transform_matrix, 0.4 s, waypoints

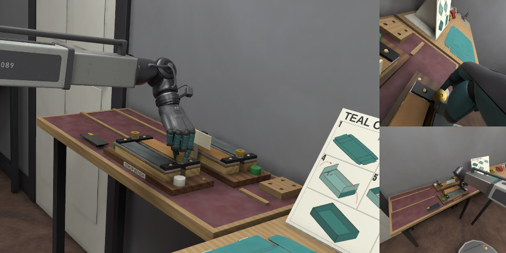R 696 71 76, 1 0 -100, 16 -99 0, 5, tips 12 31 121, 15 68 122, 7 33 70, -7 28 64, -17 31 56. Base. Camera 200 -1090 527, 39 88 -28, 92 -38 9
matrix: 0.987 0.162 0.009 0.696 0.162 -0.987 -0.003 0.071 0.008 0.005 -1.000 0.076; gripper: 0.005; thumb: 0.012 0.031 0.121; index: 0.015 0.068 0.122; middle: 0.007 0.033 0.070; ring: -0.007 0.028 0.064; little: -0.017 0.031 0.056
base: 0.000 0.000 0.000

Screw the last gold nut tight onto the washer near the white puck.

matrix: 0.988 0.156 0.009 0.696 0.156 -0.988 -0.003 0.071 0.008 0.005 -1.000 0.081; gripper: 0.009; thumb: 0.014 0.029 0.120; index: 0.015 0.072 0.122; ring: -0.008 0.029 0.063; little: -0.016 0.031 0.056
